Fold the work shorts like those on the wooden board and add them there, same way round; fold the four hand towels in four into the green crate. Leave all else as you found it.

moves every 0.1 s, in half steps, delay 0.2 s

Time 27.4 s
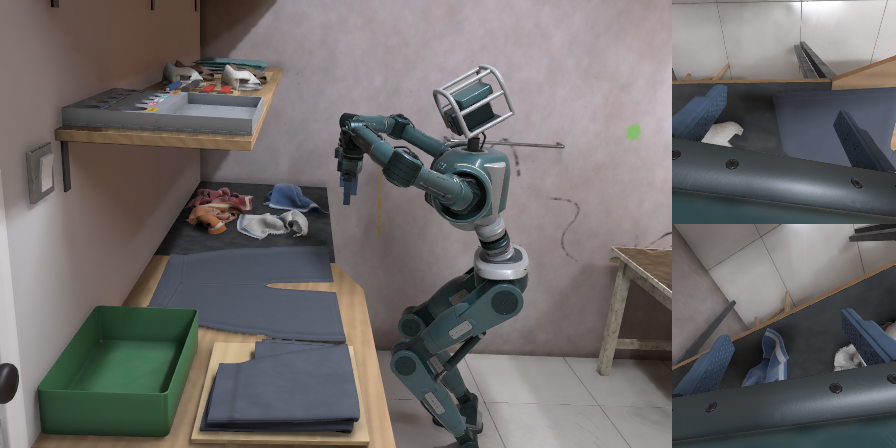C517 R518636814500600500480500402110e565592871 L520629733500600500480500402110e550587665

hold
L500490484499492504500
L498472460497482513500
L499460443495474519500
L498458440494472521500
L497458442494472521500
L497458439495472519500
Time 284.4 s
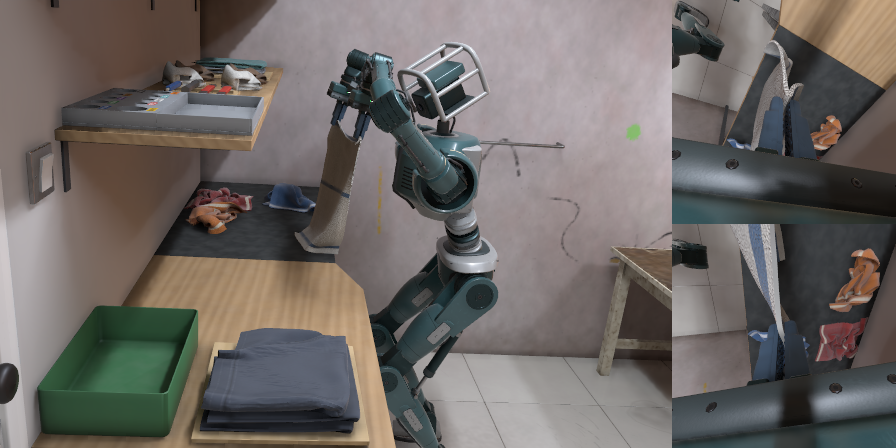C517 R506577775471596499408472472004e537554843 L523576719477597499407478472005e538547648

R555440510492526497500e538470497 L501440498492526504500e532470515
R553444511494524495500 L501444498493524502500e526476513
R533464506497516498500 L503466500496516502500e514486508
L500490500
hold
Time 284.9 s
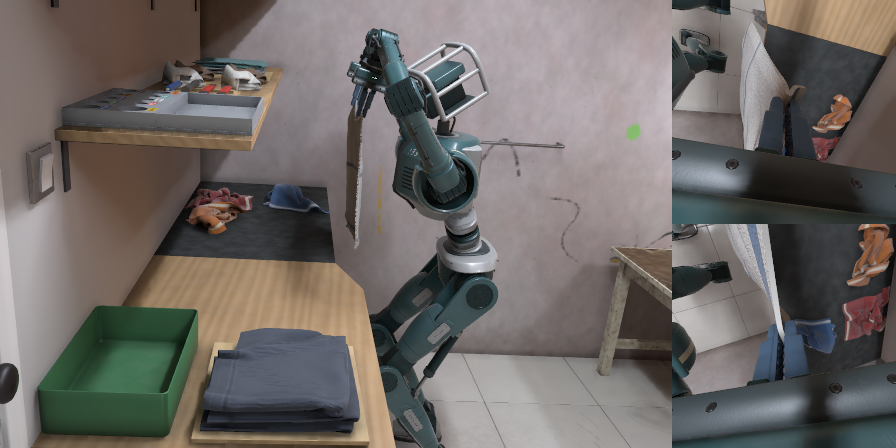C517 R521561778474597499404474496004e549545843 L523561719475597499403475495005e546539651

hold
hold
hold
hold
hold
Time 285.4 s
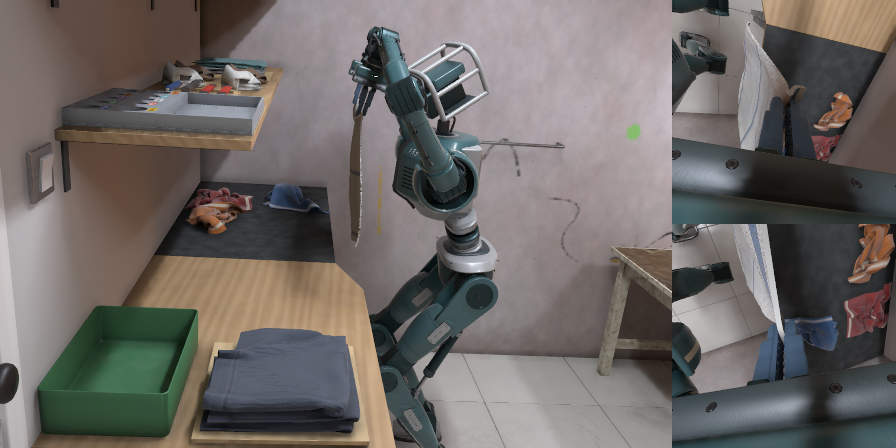C517 R521561778474597499404474496004e549544843 L523561719474597499403474497005e546539652

hold
hold
hold
hold
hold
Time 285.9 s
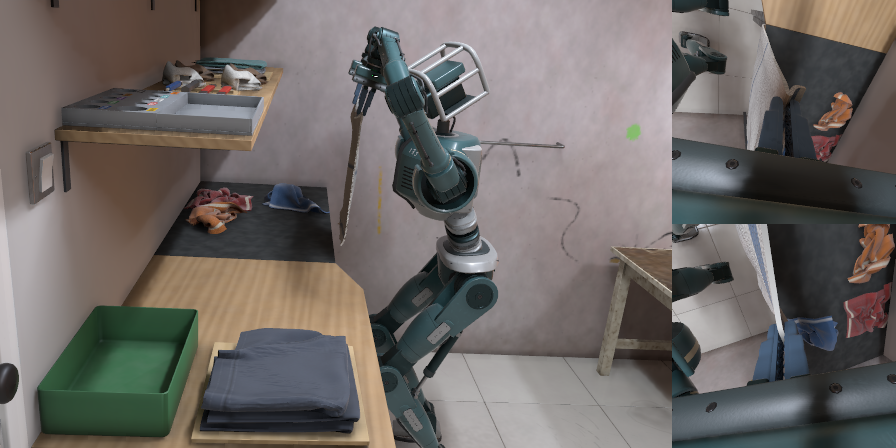C517 R521561778474597499404474496004e549544843 L523561719474597499403474497005e546539652

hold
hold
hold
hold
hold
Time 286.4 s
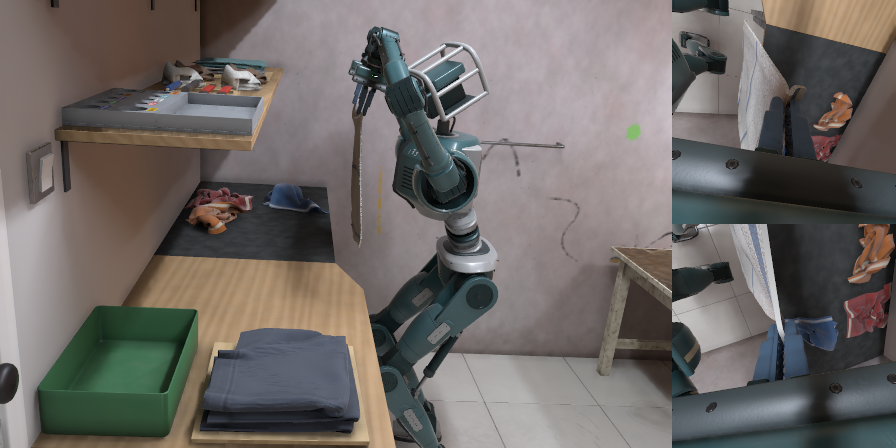C517 R521561778474597499404474496004e549544843 L523561719474597499403474496005e546539652

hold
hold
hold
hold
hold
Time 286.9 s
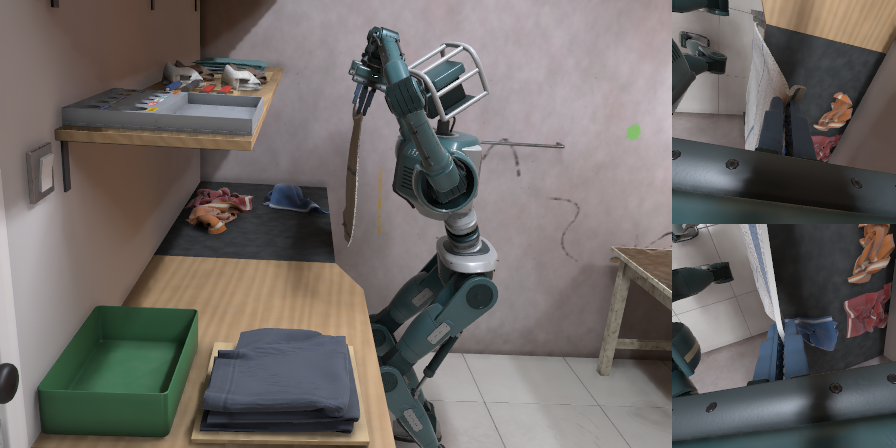C517 R521561778474597499404474496004e549544843 L523561719474597499403474496005e546539652

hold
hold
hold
R470520499500500503500 L471526498500500503500
R441542497499500504500 L444554497501500506500
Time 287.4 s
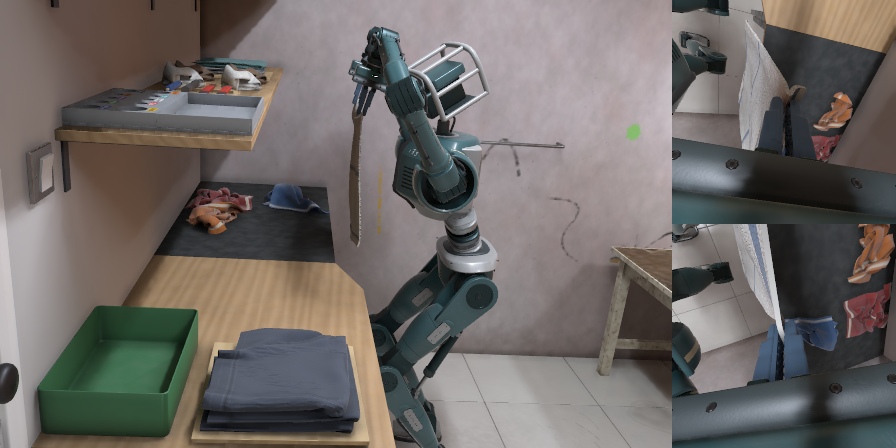C517 R521561778474597499404474496004e549544843 L523561719474597499403474496005e546539652

R428552497498500506500 L430568496499500507500
R431548497499500507500 L431564497499500507500e475526490
R438542498499500507500 L441552497499500507500
R441538497499500507500 L444542497499500507500
R440538499499500507500 L444538497499500507500
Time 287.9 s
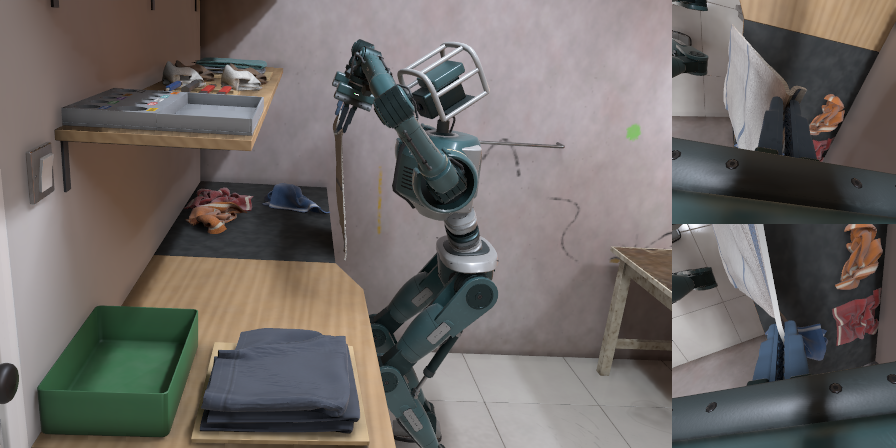C517 R506572778469595499405469497004e543549844 L508575719469595499405469496005e540545649

R440538499499500507500e483514499 L444538497
R443538498499500507500e484512498 L445538495499500507500
R444538497499500507500e482514496 L444540497499500507500
R438546498499500507500 L441546497499500507500
R433556498499500507500 L436554498499500507500
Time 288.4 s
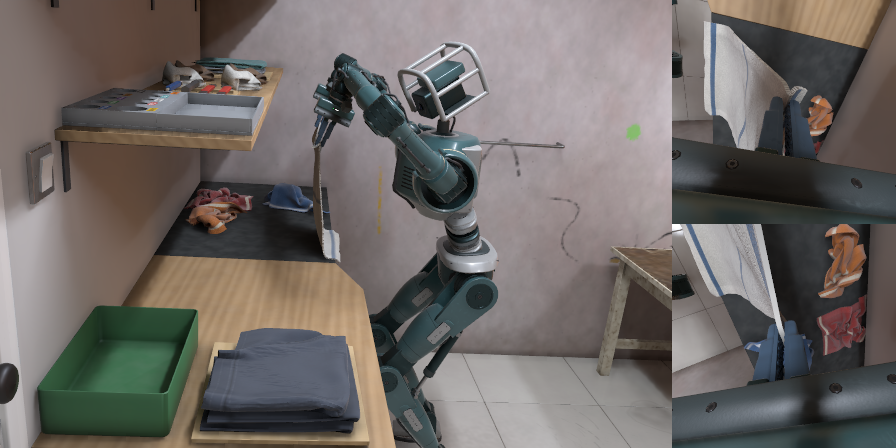C517 R489582777464593499407464497004e538553844 L493586718464593499407464496005e534551648

R431560497499500507500 L432560495498500509500e479524501
R432560495500500510500 L432560495498500509500e480524502
R432560495500500510500 L434558497500500510500e476528504
R431560497498500509500 L434560497501500508500e475532506
R431560497499500507500 L431560497499500507500e475532509
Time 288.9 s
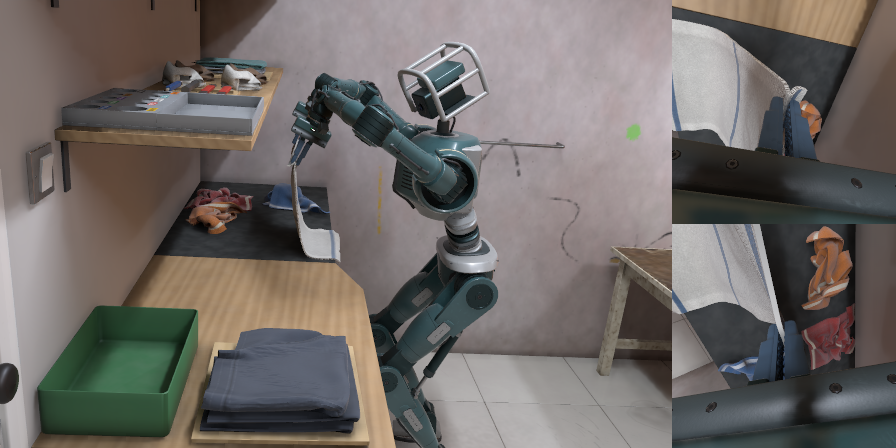C517 R471598776457590499410457497004e531560842 L475601717458591498410457497005e528558649

R431558497499500507500 L431558497e475532513
R430556496 L434556497501500506500e475532513
R431556497499500504500 L434556497501500506500e476534514
R431556497499498507500 L431556497501500506500e475536519
R431554497 L431552497499500507500e477534520
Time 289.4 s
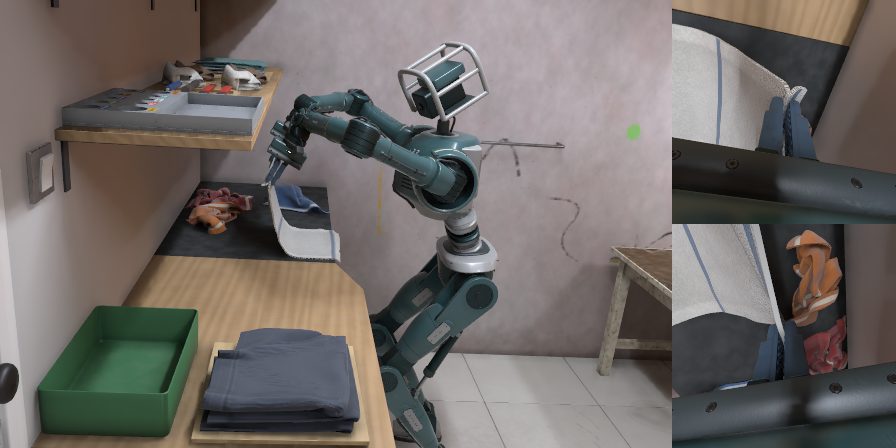C517 R452614776453588499412453497004e522567838 L457617716453588498412453497005e521567652

R431536497499500507500 L431536497499500507500e481528521
R430518496498502509500 L432516495499500507500e483520525
R431508497498500509500 L434506497500500510500e483518528
R431508497499500507500 L431506497500500510500e484520530
R430508496500500510500 L431508497500500510500e484520533
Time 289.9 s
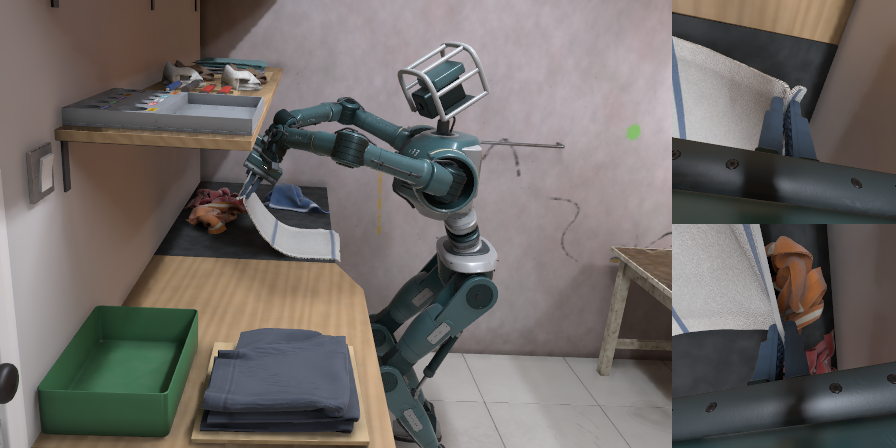C517 R433624775448585498415448497004e515574831 L438627716448585498415448497005e515575658

R434508497500500510500 L437508496499500507500
R460504499 L461502498
R486498499 L487498500500500503500
hold
hold
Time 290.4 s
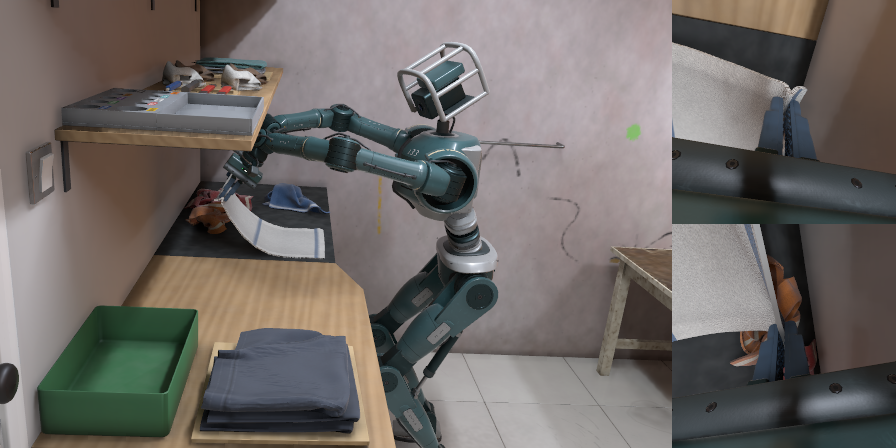C517 R418627775443582498418443497004e509579822 L424629715444583498417444497005e511580666

R500500500
hold
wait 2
R534496502 L532498502
R572494503 L563496504
R588490505 L576492504
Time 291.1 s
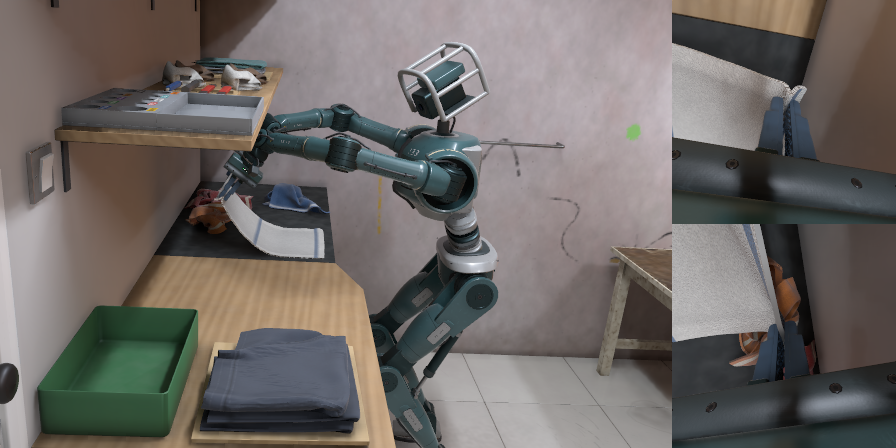C517 R419626774443582498418443497004e509579822 L424629715443582498418443497005e511580666

R586492504 L576496504e522476459
R585494505 L576498504e522474466
R586496504 L576498504e521478470
R583514504499500502500e529490538 L572516503500500503500e517490472
R579536503499500504500 L567536502
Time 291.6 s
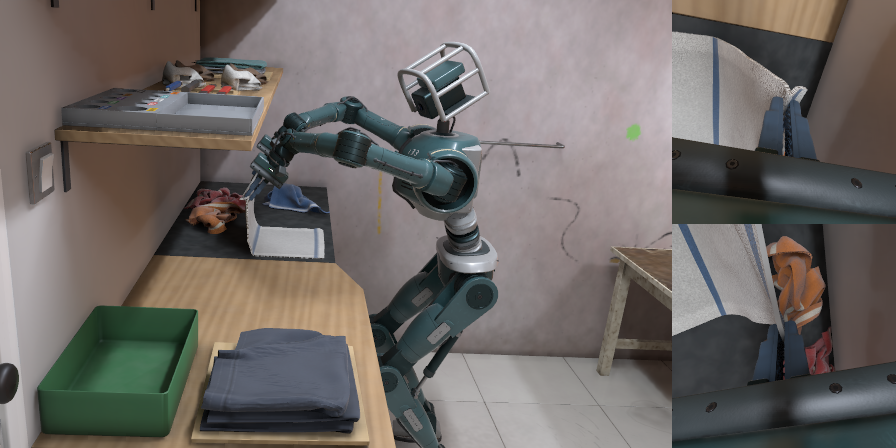C517 R442624775442582498419442497004e517574836 L445627716442582498418442497005e516574655

R579548503501500506500 L566546503499500504500
R577548502501500506500 L566546503499498507500
R567548502499500504500 L559546503499498507500
R556548503498500506500 L549546503499500507500
R550550504499500507500 L544546502501500506500
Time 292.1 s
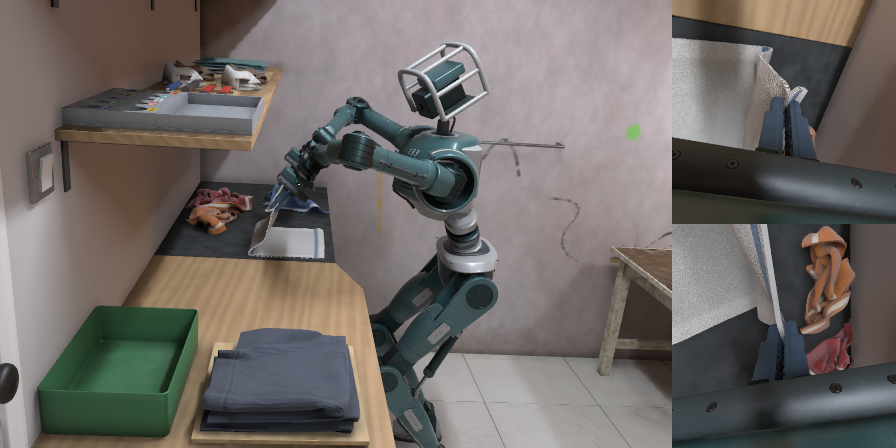C517 R463634776438578498422438497004e524575845 L463637717438578497422438497005e519574649

R550548501499500507500e498520506 L544546502499500504500e493516502
R550548501499500507500e496520502 L544546502498500506500e490514510
R549548503501500506500 L544546502499500507500
R546546503499500507500 L544542502499500507500
R544544502499500507500 L542540502498500509500
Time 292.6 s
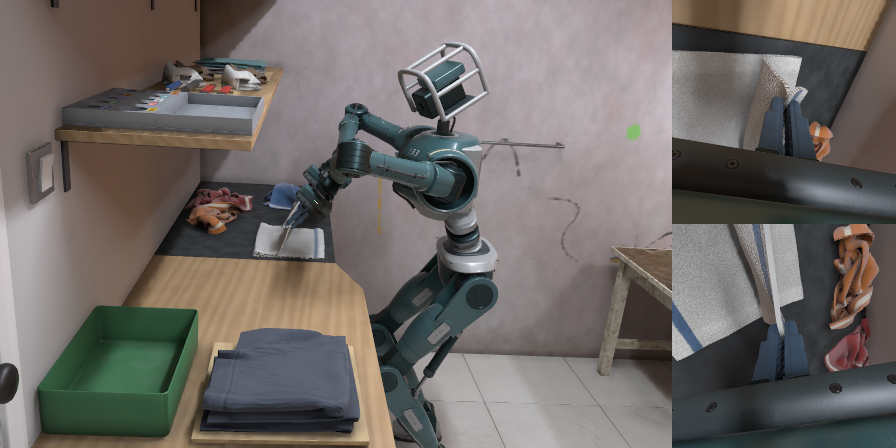C517 R477648777432574497426432497004e524581848 L476650717433574497426433497005e517579649

R543542503499500507500 L540538501500500510500
R542542502500500510500 L537538501500500510500
R534536502500500510500 L533532500499500507500
R527528501499500507500e487522487 L527526501498500506500
R523524500499500504500e483502476 L520518500499500507500
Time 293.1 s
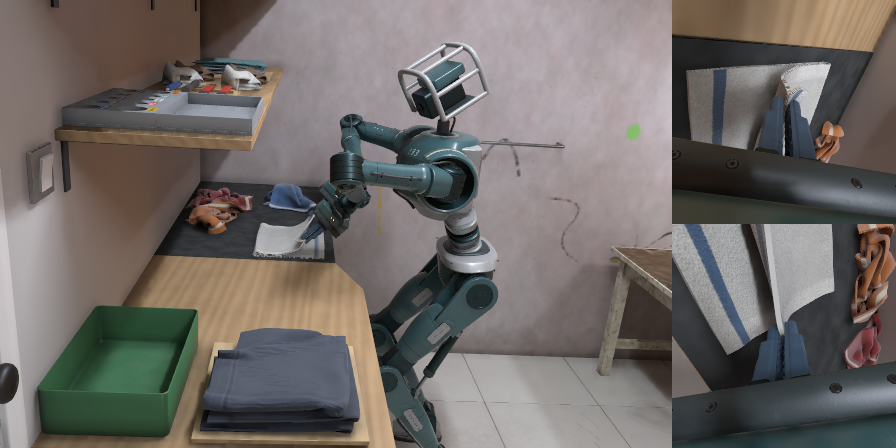C517 R489660777427568497432427497004e522592847 L486661718427568497432427497005e514588653

R525524494e459452432 L517516501501500506500
R518518499500500503500e452414402 L514514501499500504500
R505506507e477438436
Re496478482
R500500503500502500500
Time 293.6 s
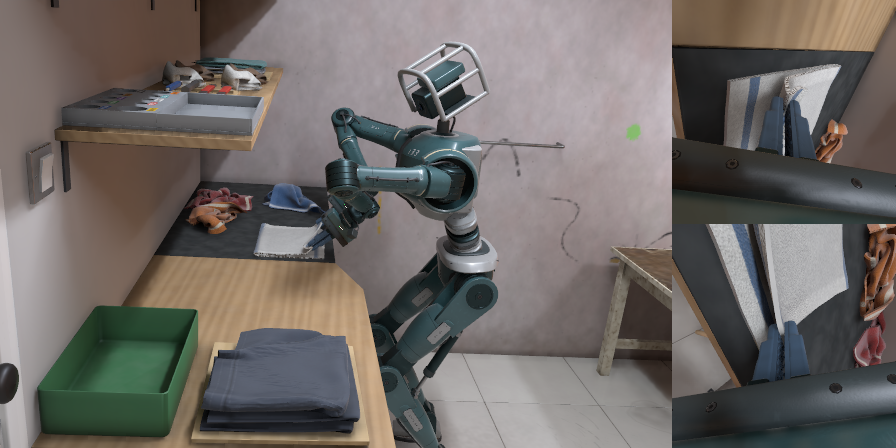C517 R494665777423564496436423497004e513585834 L491665718423564497436423498005e511594657

hold
hold
R488490493507490488500e519484525 L509492495506490489500
R477482487513482477509e532470543 L517484491513482477509
R474476482514478473500e534470542 L522480492515478474500
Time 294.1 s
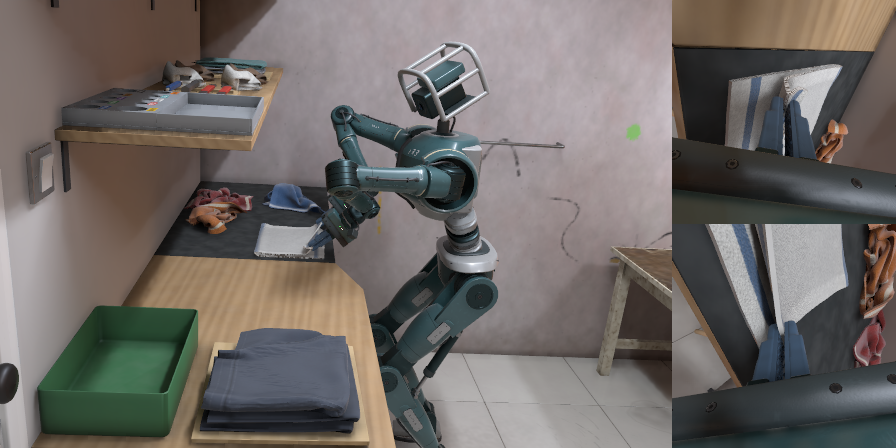C517 R494665777424565497435424497004e513583832 L492665718424565497435424497005e511594657

R474476482514478473512e528478532 L522480492514478473512
R472476483514478473500e521486522 L522482492514480473500
R475476483514478473506e513486513 L521480493514480475506
R477476484514478473500e505478497 L521480493514478475500
R475476486514478473507e499470482 L521480493514478473507
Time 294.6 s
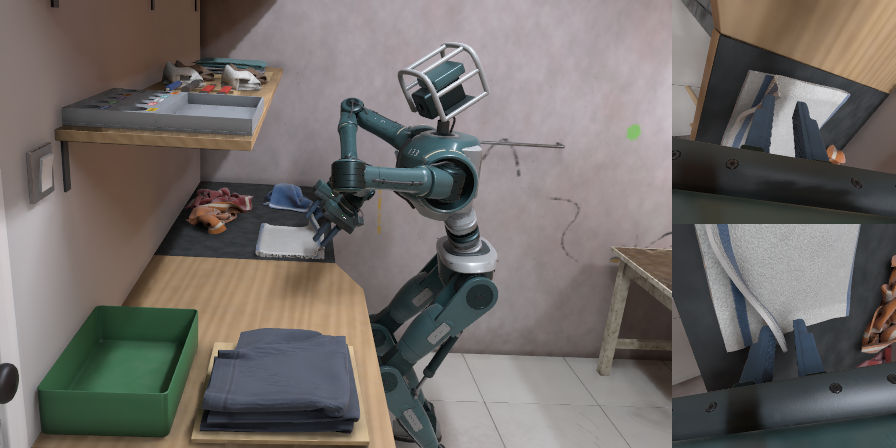C517 R487659773445583494421445474025e520576841 L498660715444582494421444474024e515591649

R475476486514478473500e495472473 L522480494514478473500
R477474484514478473506 L522478494514480475506
R475474486514478473500 L523478493514480475500
R474476482515478474503 L522480494514478475503
R467488467512472484500 L510490497512474484500
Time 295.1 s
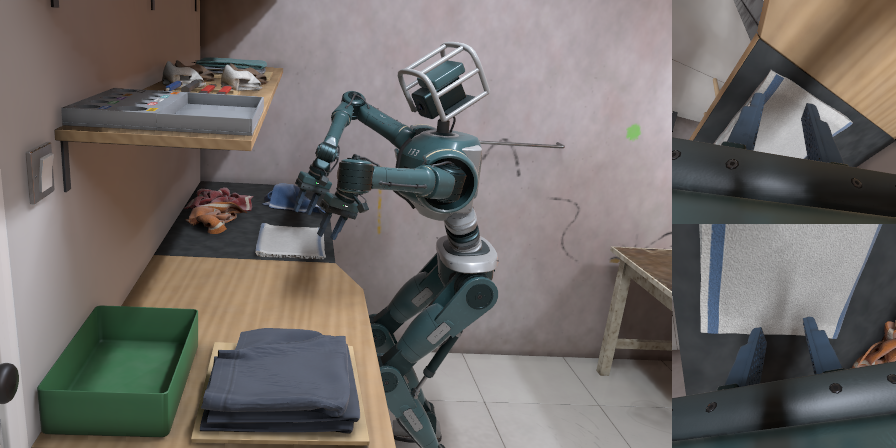C517 R480652768469595496417471452040e520570836 L504654714466594496418469451039e519588642

R458500450508468493500 L498500499511470496500
R452504442507466498500 L494504501509468502500e500500500
R450504441507466498505 L494504501508466503505
R452504442506466499500 L493502499508466503500
R452504442506466499500 L493502499509468502500
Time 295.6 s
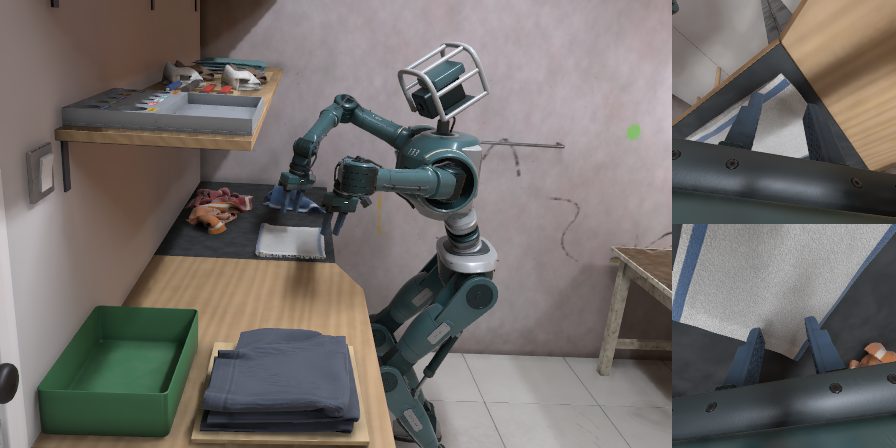C517 R469650757481598499432486428047e512571822 L505652713475597499433482428046e521589639

R452504442506466499500 L496502499509468502500
R453504440506466499504 L494504501509466505504
R469508443507468501500 L493508505509468505500
R483512444506468502500 L493510509509470505500
R488514445506468502500 L491510511509470505500
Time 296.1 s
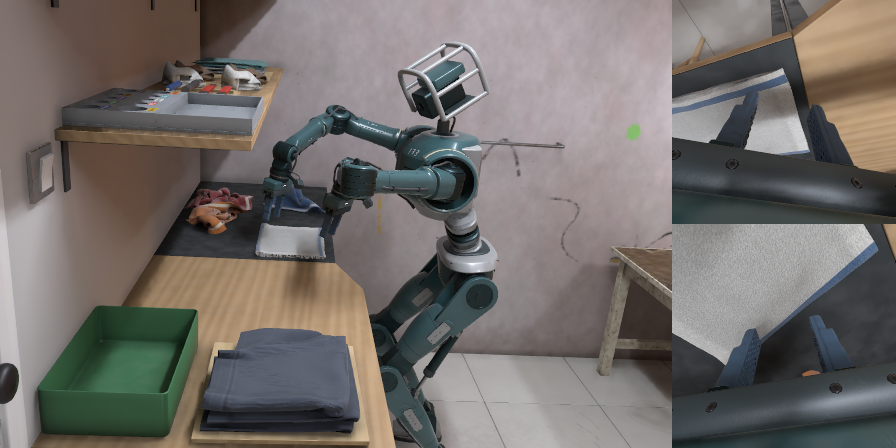C517 R456651740483599499458492410052e506579804 L503653713472596499459487410051e521591639

R489514446504468501500 L491512511509470505500
R490514444504468501500 L490512510509470505500e492506514
R490514444506470502504 L491512511509470505504
R489514443506470502500 L491510511511470506500
R491512447504470501500 L493510509509472505500
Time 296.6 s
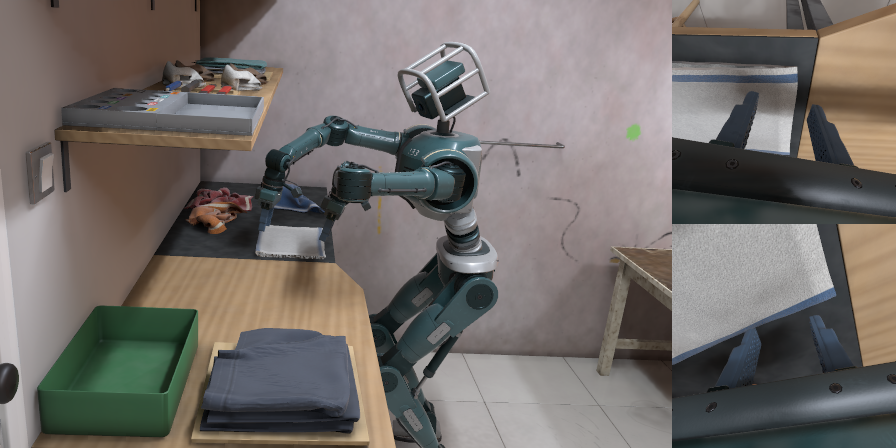C517 R453655725483599499487497401052e504586788 L501656716469595499487494401051e519594642

R495508468502482501500 L495506506505484504500
R499502489
hold
L500500500500500500500
hold
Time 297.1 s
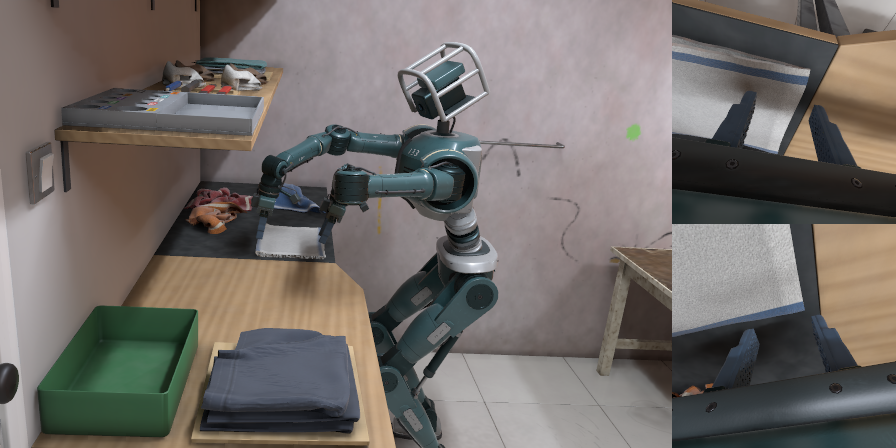C517 R452657716483598499503500400056e506591776 L500658718466594498504499400055e517596644

hold
R499500502
R499500504 L500500503 B500501500
R499500507 L499500507 B500503500
R500500510 L500500510 B500506500
R499500514 L499500514 B500508500
R500500520 L501500518 B501509500
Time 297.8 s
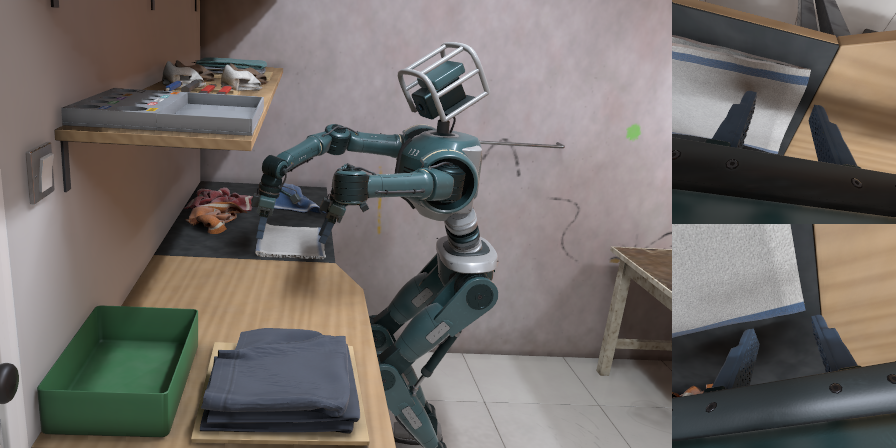C517 R452657717483598499503500400056e506591776 L500658718466594498504499400055e517596644

R500500523 L500500523 B501511500
R500500526 L500500526 B501513500
R500500526 L500500526 B500514500
R499498530 L499500530 B500514500
R500500533e498484529 L500500533 B501515500
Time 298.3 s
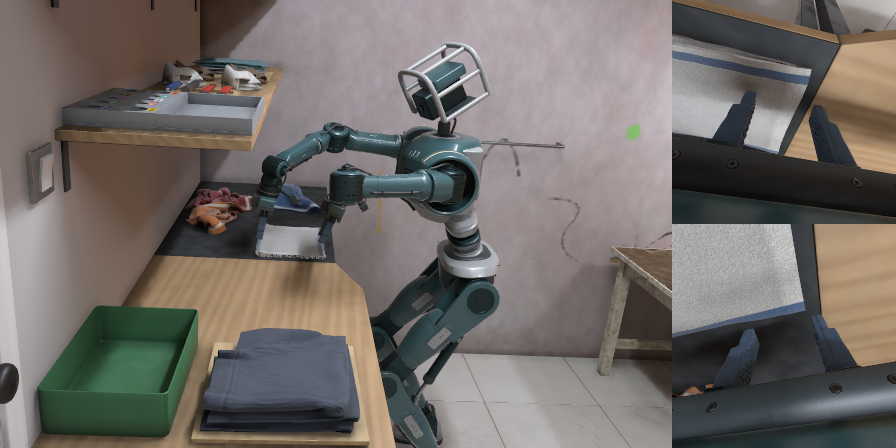C517 R452657717482598499503500400056e505589777 L500658718466594498504499400055e514596644

R501500531e497486526 L501500531 B501515500
R499500530 L499500530 B501515500
R501500531 L499500530 B500515500
R499500530 L501500528e492496527 B500515500
R500500526 L500500526e492496527 B501514500
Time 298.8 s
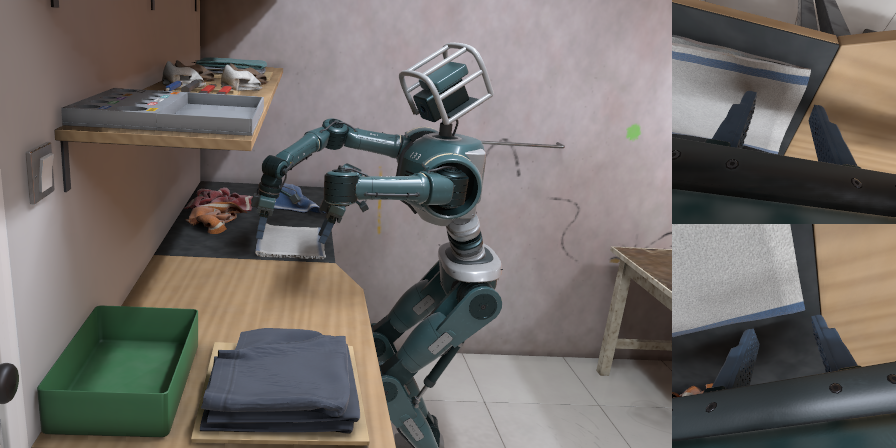C517 R451657717482598499503500400056e504586777 L500658718466594498504499400055e510597645

R500500523 L499500524e493500525 B501512500
R500500520 L500500523e494498523 B501510500
R501504518 L501502518 B500509500
R499500514 L500498513 B500507500
R500500510 L501500508 B500505500
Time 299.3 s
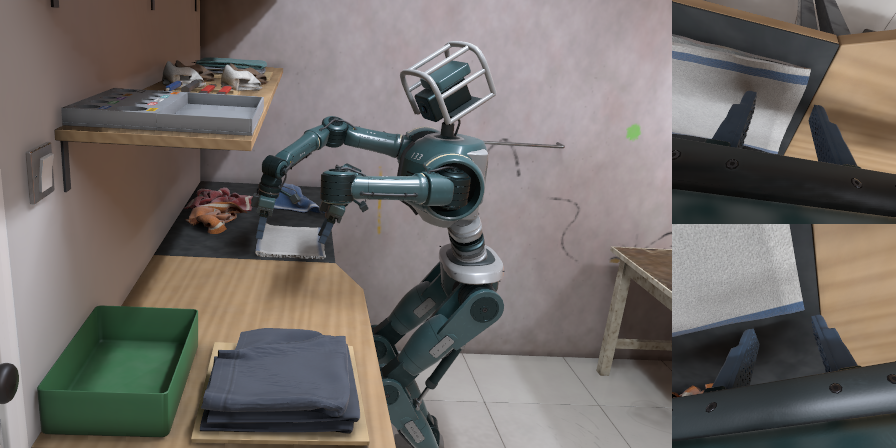C517 R451657717482598499503500400056e504584776 L500658718466594498504499400055e508597645

R501498506
hold
L499500502
R500500500
hold
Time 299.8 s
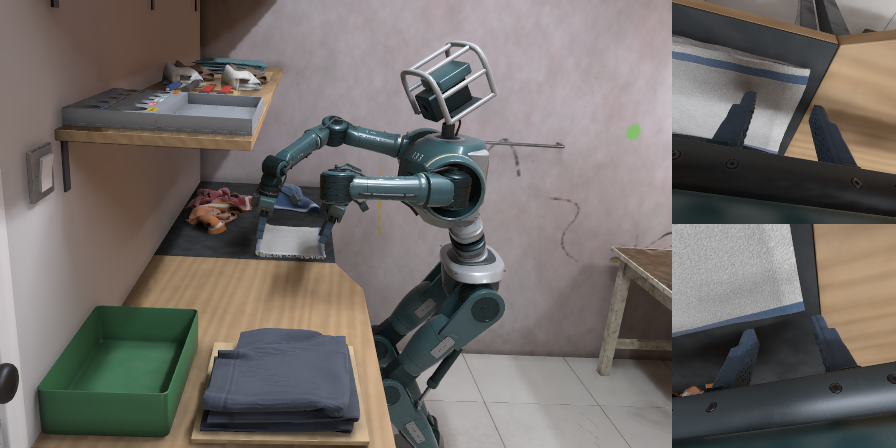C517 R452657717482598499503500400056e504584776 L500658718466594498504500400055e508597645

hold
R502512497505500497497 L500512497506500489497
R505526494512500491500 L498524493513502480500
R505532491514500488495 L497528490516502477500
R505528494513500490495 L497526490514502475495
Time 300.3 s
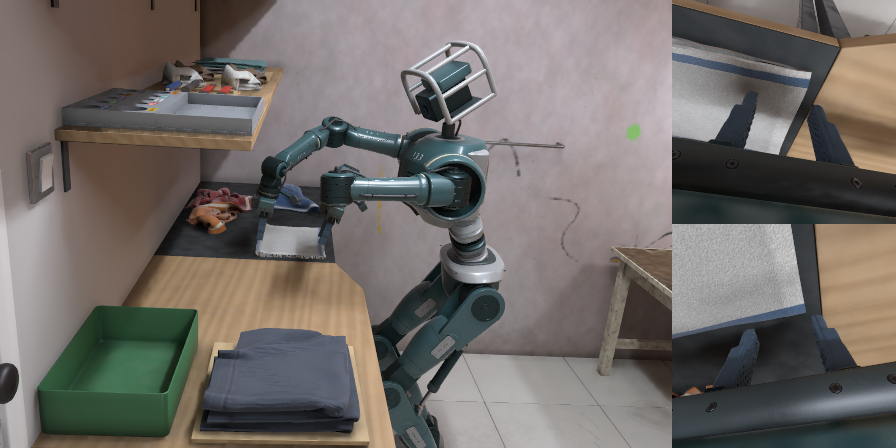C517 R452658716485599502503502400053e504584775 L500660718471596501504502400052e508598644

R507528495515500491500 L498526493514502475500
R505528494515500491500 L498526493514502478500
R502526494 L499522494
R500520500 L498516499502500497500
R499516502500500500500 L500516503
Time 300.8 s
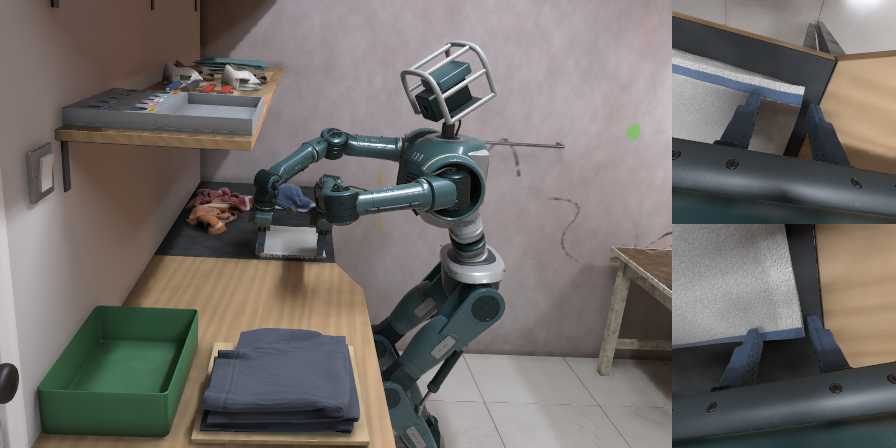C517 R453666714494599514504515401048e504592762 L499667715492599514504515401047e511606634

R500516500 L500516500
R501516498 L500516497
R500516500 L500514500
L500508500
hold
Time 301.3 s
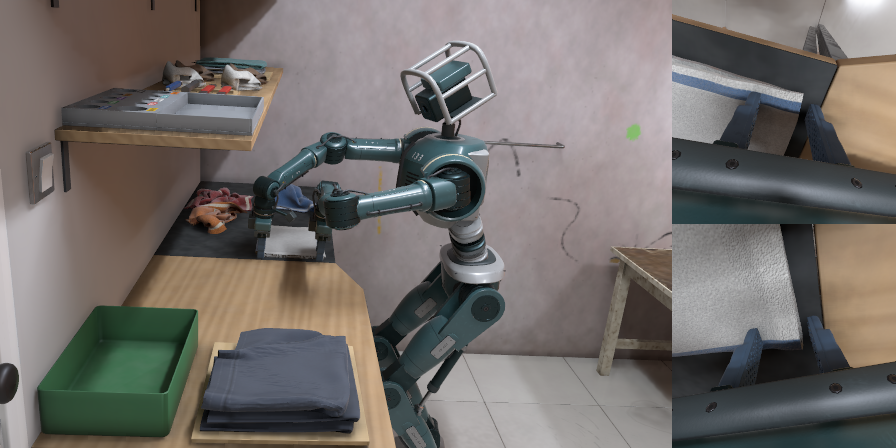C517 R453671714494599515504515401047e504595760 L499671715492599515503515401047e512609633

hold
R500508503503500500495 L500506503501500498495
R498508506504500501490 L501506506504500498490
R500508510506502499500 L500506510507500501500
R499506514507502501494 L498504509506500499492
R499508514507500501500 L499506512507500501500
